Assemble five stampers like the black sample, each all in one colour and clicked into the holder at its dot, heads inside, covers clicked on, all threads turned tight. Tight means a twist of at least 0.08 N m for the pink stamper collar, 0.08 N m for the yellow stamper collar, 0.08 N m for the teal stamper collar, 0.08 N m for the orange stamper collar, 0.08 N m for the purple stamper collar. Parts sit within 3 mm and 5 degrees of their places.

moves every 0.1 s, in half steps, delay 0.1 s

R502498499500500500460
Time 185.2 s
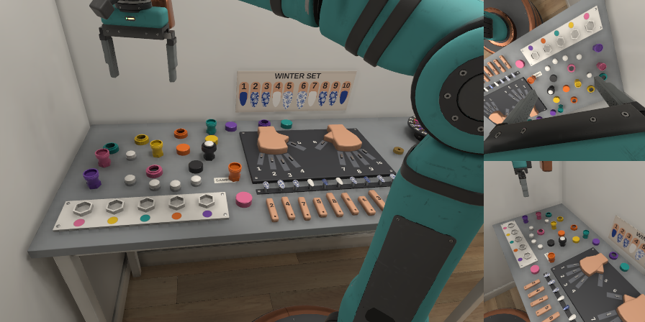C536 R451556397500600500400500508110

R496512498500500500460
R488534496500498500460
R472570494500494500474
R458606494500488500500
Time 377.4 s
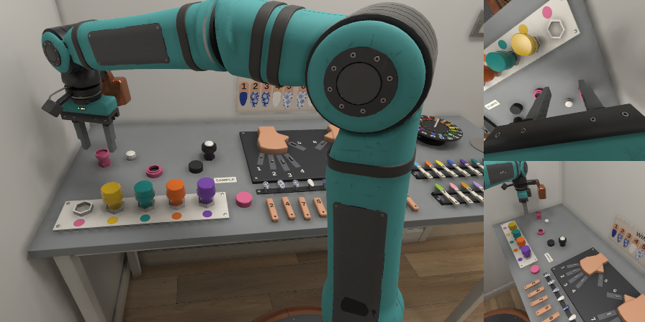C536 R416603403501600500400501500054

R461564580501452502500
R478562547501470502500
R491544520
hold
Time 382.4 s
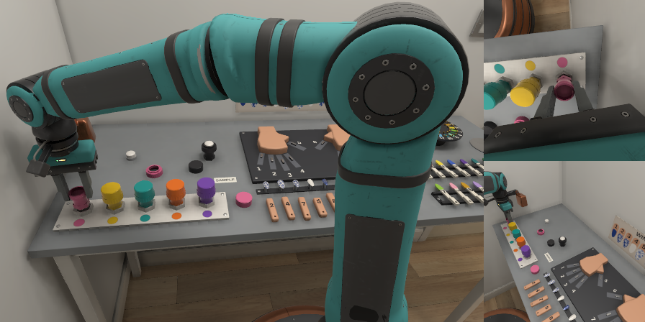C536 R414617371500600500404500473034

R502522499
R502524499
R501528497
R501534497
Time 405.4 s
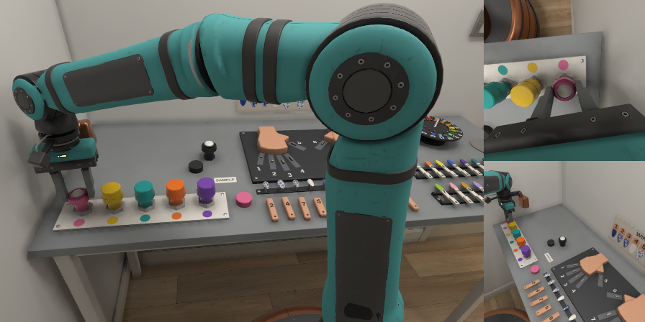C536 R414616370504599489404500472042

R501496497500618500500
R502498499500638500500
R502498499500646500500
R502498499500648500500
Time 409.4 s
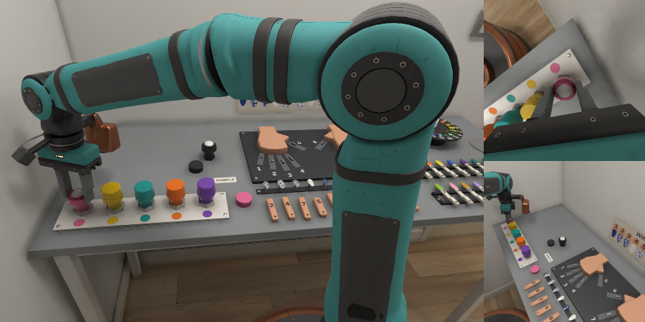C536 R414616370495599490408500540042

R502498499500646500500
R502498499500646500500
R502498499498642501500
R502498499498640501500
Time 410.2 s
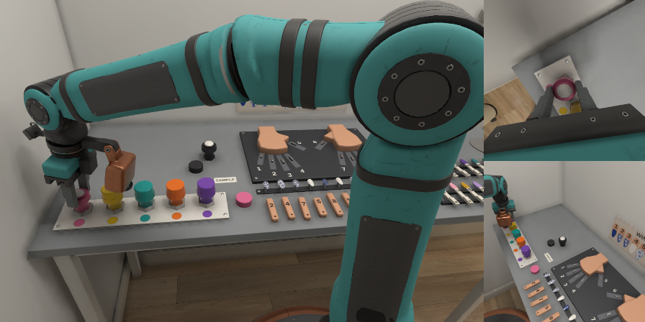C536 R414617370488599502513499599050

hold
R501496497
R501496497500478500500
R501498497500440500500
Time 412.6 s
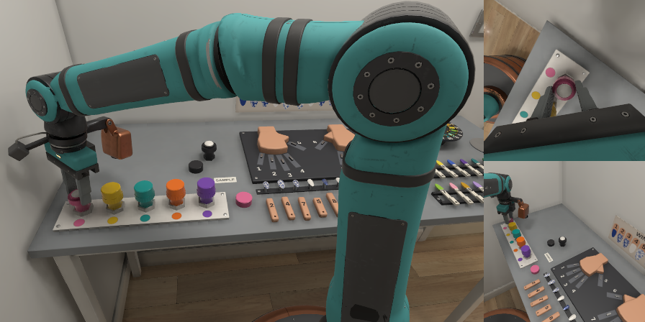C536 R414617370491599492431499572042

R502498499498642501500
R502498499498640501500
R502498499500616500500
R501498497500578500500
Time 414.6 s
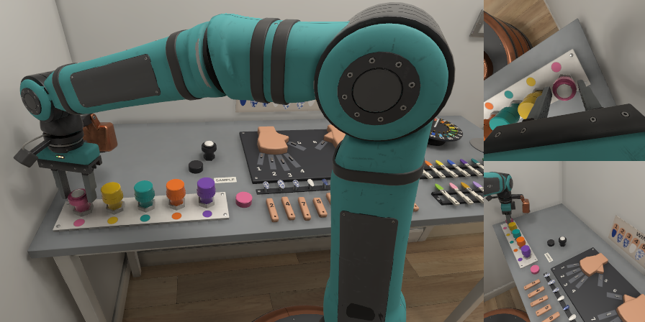C536 R414617370500599488400501502051

hold
hold
hold
R502498496501526502500
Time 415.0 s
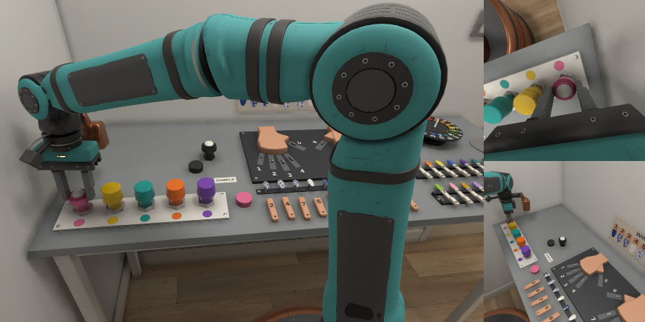C536 R414617370501599488400500495042

R502498496501570502500
R501498497501612502500
R501498497500638500500
R502498499500646500500
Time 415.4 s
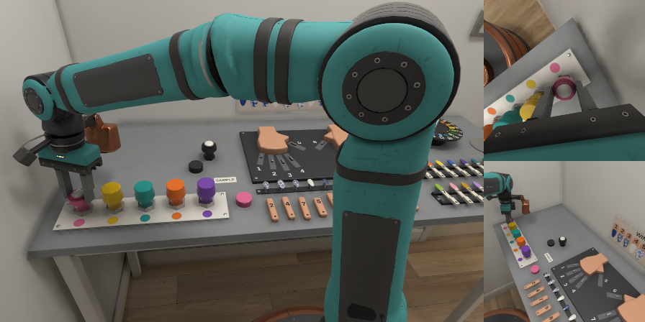C536 R414617370495599489408499540042

R502498499500648500500
R502498499500646500500
R502498499500642500500
R502498499498640501500
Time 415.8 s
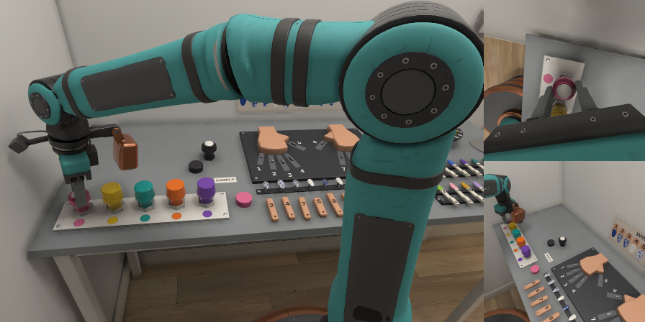C536 R414617370489599496463499593042

R502498499498616501500
R502498499498578501500
hold
hold
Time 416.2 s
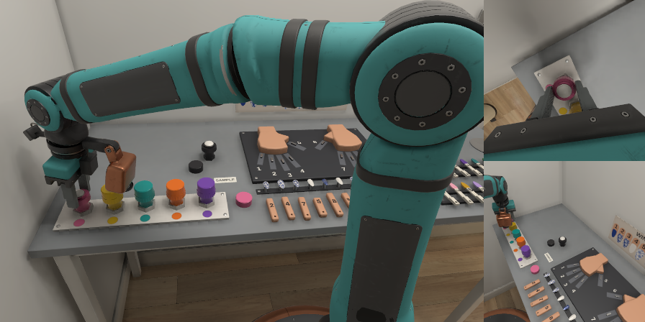C536 R414617370488599502511499599042

hold
hold
hold
R502498499500500500510
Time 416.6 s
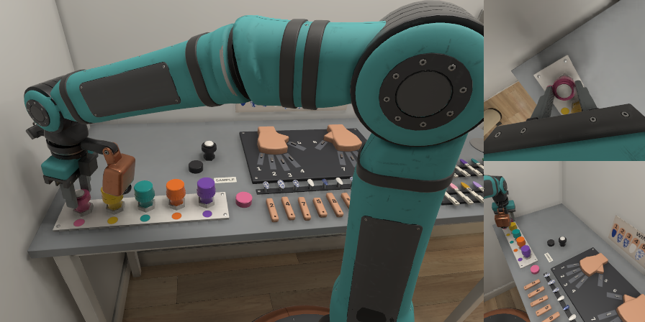C536 R414617370488599502515500599042

R502498499500500500508
hold
hold
R501498497500478500500
R501498497500438500500
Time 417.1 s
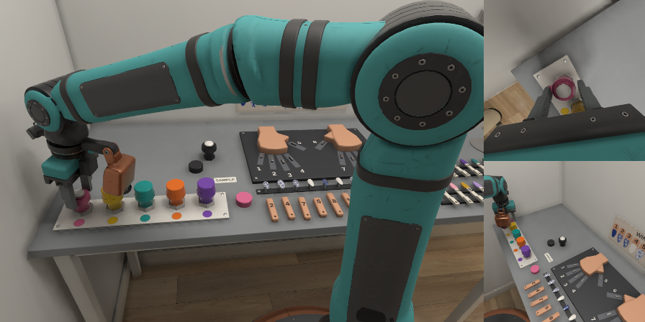C536 R414617371488599502515500599050

R501498497500400500500
R501496497500374500500
R502496496500364500500
R502496496500358500500
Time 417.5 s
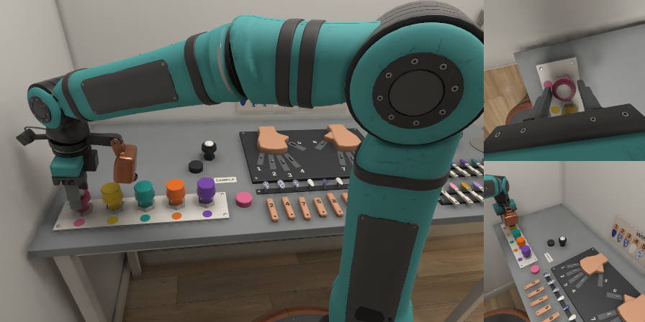C536 R414617370488599497474500597050

R503498498500354500500
R503498498500350500500
R502498499500346500500
R502496499500368500500
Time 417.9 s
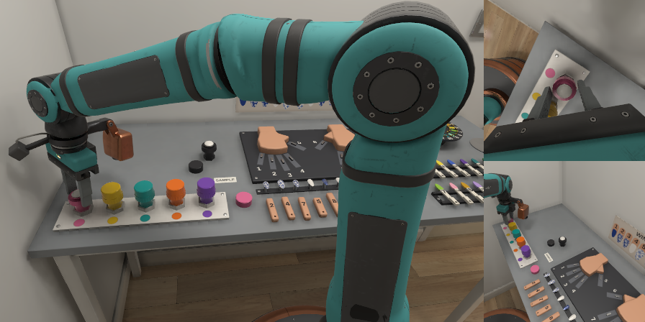C536 R414617370495599489410500543050

R503496498500412500500
R502496499500456500488
hold
hold
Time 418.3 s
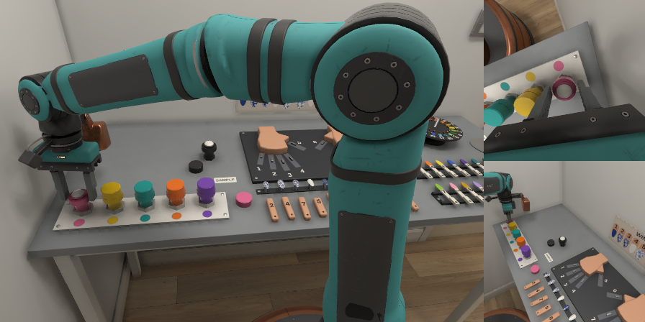C536 R414617370501599488400500496041

hold
R502498499500524500500
R501498497500566500500
R501498497501606502500
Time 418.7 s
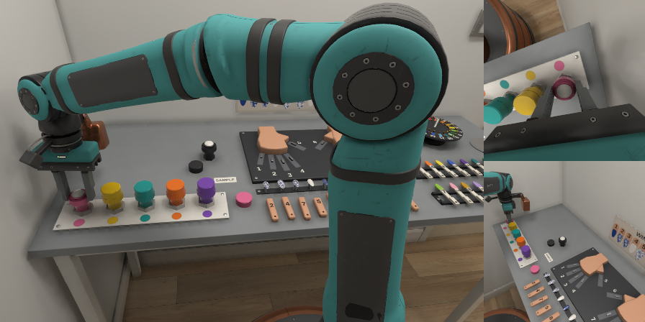C536 R414617370500599488400500500041

R502498499501632502500
R502498499500642500500
R502498499500644500500
R502498499500644500500
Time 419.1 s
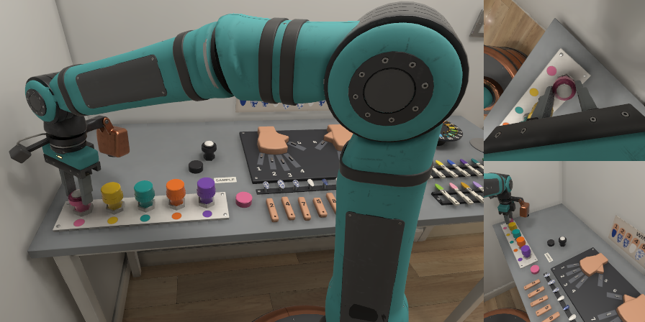C536 R414617370493599491422500563041

R502498499500642500500
R502498499500626500500
R502498499500588500500
hold
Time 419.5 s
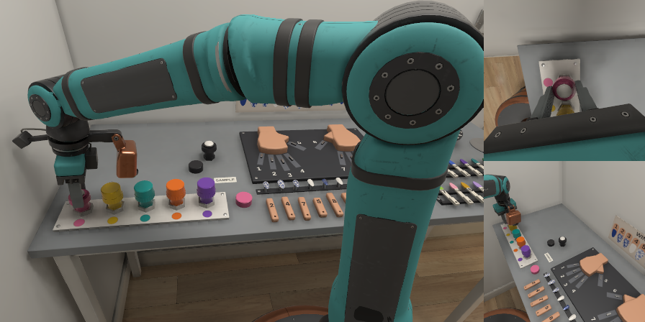C536 R414617370488599498483500599041

hold
hold
hold
hold
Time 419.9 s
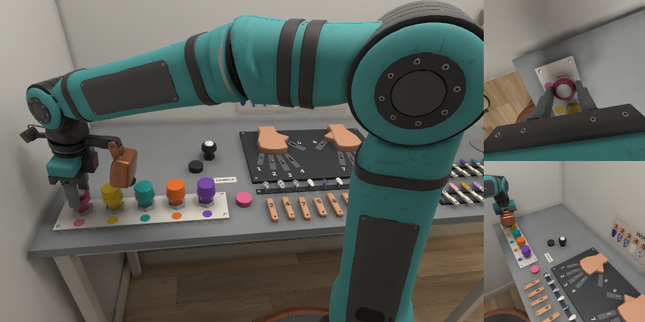C536 R414617370488599499496500600041

R502498499501502502516
hold
hold
hold
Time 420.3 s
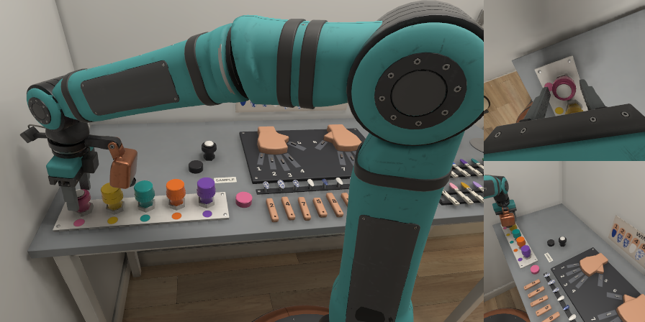C536 R414617371488599500496500600057

R502488496
R503466498
R524444501
R566436507
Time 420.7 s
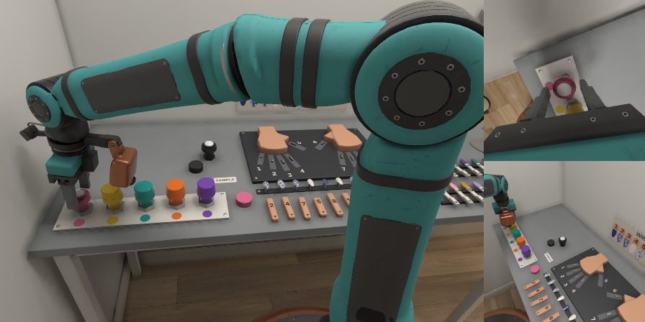C536 R415614370488599500497500600057

R614440515
R651454518501494497500
R670468522501486497500
R678482522501474494500
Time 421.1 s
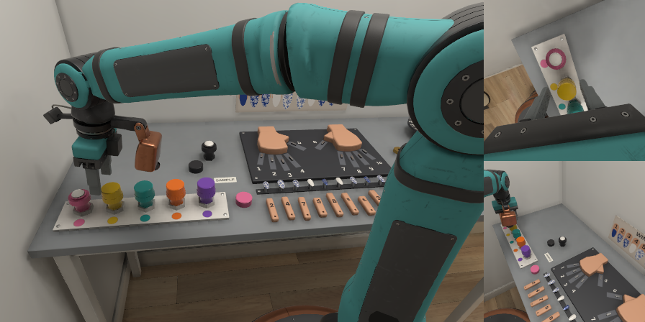C536 R434606373488599500494500600057

R680490523500464493500
R682494521502456492500
R683498523502450489500
R685504522505448490500
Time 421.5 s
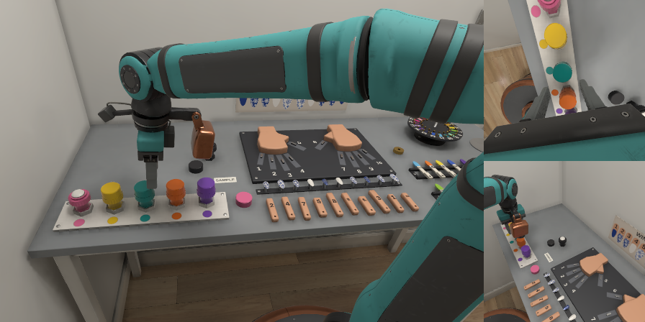C536 R461605377491600498474500597057

R683512523505448490500
R683524523505448490500
R673536522505452490500
R658554520505458490500
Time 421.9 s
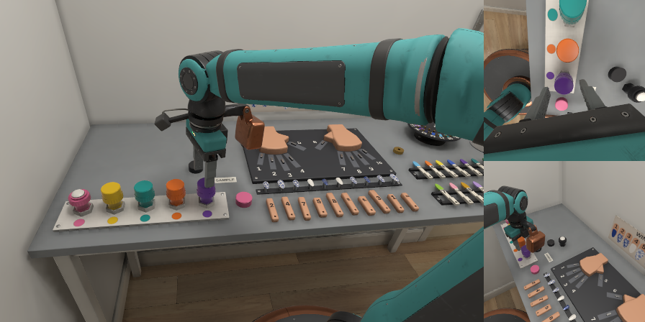C536 R489608381496600498449499586057

R628566515505466492500
R587570511504476495500
R551560505502486496500
R524540504
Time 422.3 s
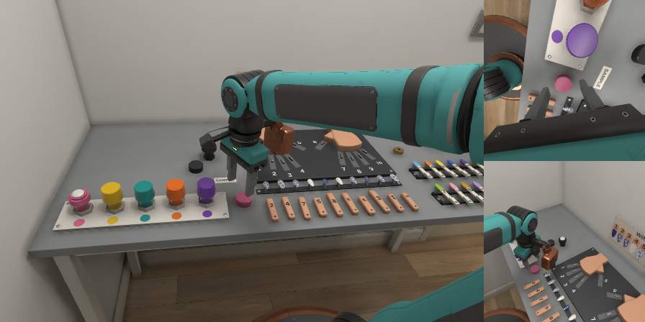C536 R505617383499600500437499578057

hold
hold
hold
R501500497
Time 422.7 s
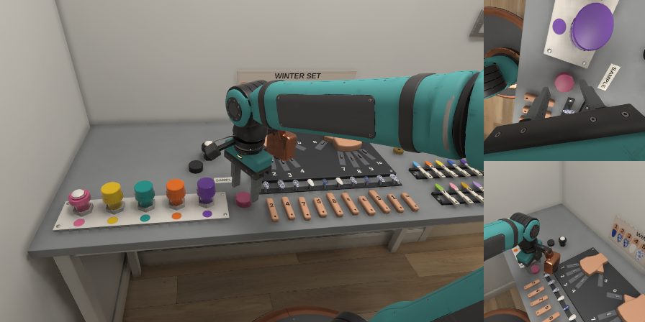C536 R507621384500600500435500576057

hold
R501502497
R498512497
R498522497
R498530497
R498530497
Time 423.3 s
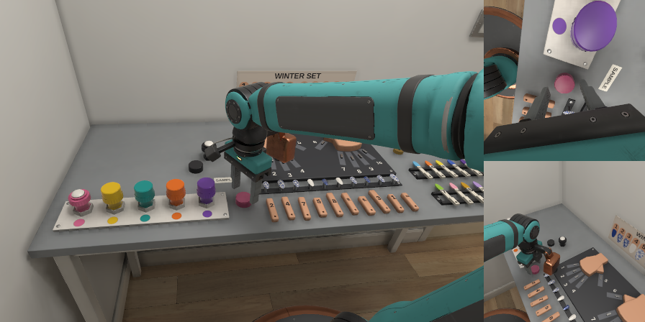C536 R506623384500600500436500576057

R499524498
R499516498
hold
hold
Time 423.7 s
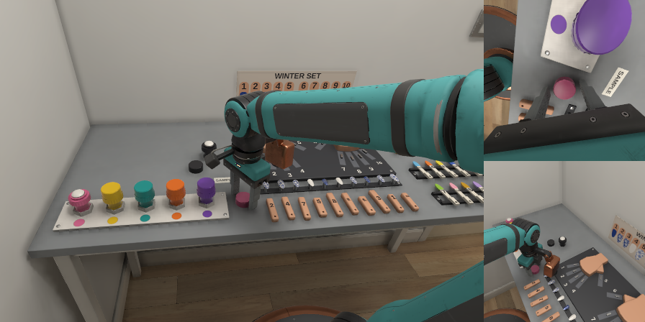C536 R506626384500600500435500576057

R501500497
R501500497500500500460
R501500497500500500460
R499498498500500500460
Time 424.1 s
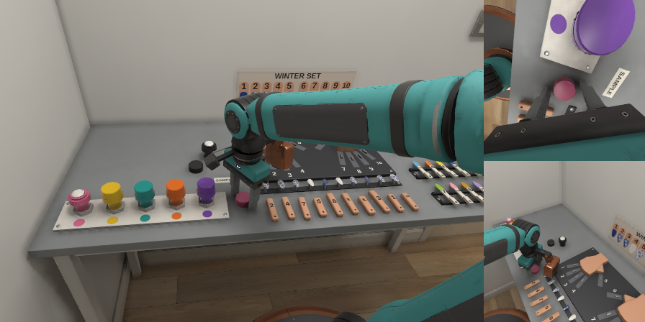C536 R506627384500600500435500576042

R499498498500500500490
R499498498500500500490
R502498499500500500490
hold
hold
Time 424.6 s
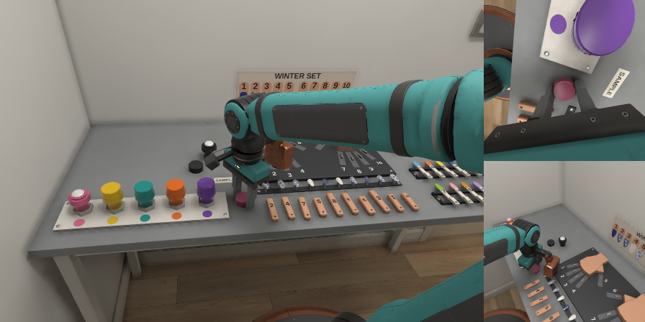C536 R506627384500600500435500576040

hold
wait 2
R498470497
R491440496500498500500
R470400493500494500500
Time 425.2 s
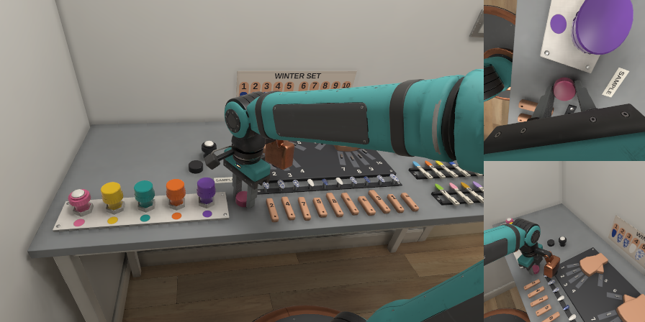C536 R506624384500600500435500576040

R441376490500488500500
R402376484500484500500
R370392478500482500500
R342422475500480500500
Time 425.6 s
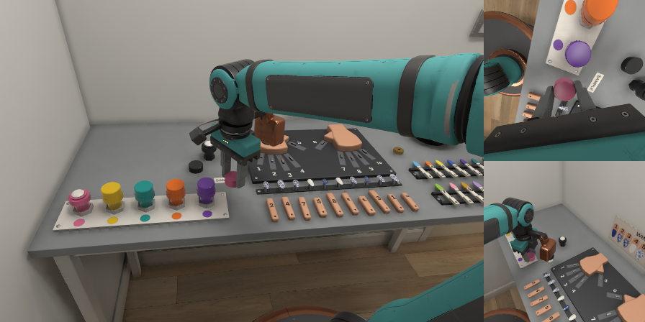C536 R497608382500600500431500573040

R326450473498478501500
R316474472498476501500
R313490470498476501500
R311498468499476503500
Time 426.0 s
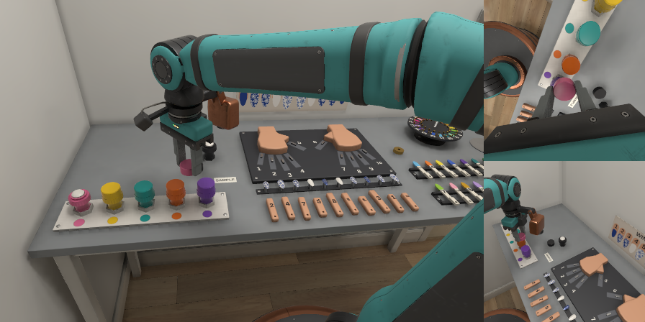C536 R467600378501600500422500563040

R310504469499476503500
R311510468499478503500
R313518470498478501500
R323526471498482501500
